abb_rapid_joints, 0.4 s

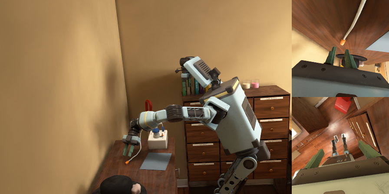R joints 153 27 -81 100 -49 107 -98, 353 -94 321, 0 0 -100, 0 -100 0, 110. L joints -35 126 36 78 70 -80 -70, 545 632 55, 4 70 -71, -100 6 0, 29. Torso joints 434. Base. Camera -314 1994 837, 43 -87 -25, -90 -42 -10
T_ROB_R: MoveAbsJ [153.2,26.9,-81.5,99.9,-48.9,107.2,-97.8], vmax, fine, tool0;
T_ROB_R: g_MoveTo 110.0;
T_ROB_L: MoveAbsJ [-35.2,125.9,36.0,77.9,69.8,-79.5,-69.7], vmax, fine, tool0;
T_ROB_L: g_MoveTo 28.5;
Set_torso [433.8];
Set_base [0.0,0.0,0.0];

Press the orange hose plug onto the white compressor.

T_ROB_L: MoveAbsJ [-36.2,125.9,35.7,78.2,68.9,-78.2,-68.6], vmax, fine, tool0;
Set_base [0.1,-0.1,0.0];
